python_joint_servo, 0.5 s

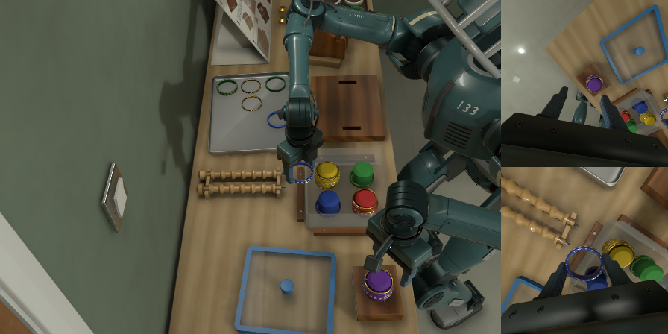R joints 112 27 -109 98 -72 79 -42, 458 -88 91, 1 1 -100, -95 -31 -1, 65. L joints 133 52 -112 90 -65 103 -130, 450 309 247, -1 0 -100, 25 -97 0, 60. Torso joints 255. Base. Camera 816 716 1209, -17 -60 -78, -92 37 -8
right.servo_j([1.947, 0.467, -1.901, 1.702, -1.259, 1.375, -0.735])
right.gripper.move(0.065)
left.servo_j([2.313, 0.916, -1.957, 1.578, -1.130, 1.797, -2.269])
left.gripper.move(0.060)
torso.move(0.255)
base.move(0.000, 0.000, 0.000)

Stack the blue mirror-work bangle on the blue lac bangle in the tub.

right.servo_j([1.951, 0.272, -1.876, 1.715, -1.231, 1.325, -0.540])
right.gripper.move(0.060)
left.servo_j([2.315, 0.914, -1.956, 1.574, -1.128, 1.800, -2.269])
torso.move(0.253)
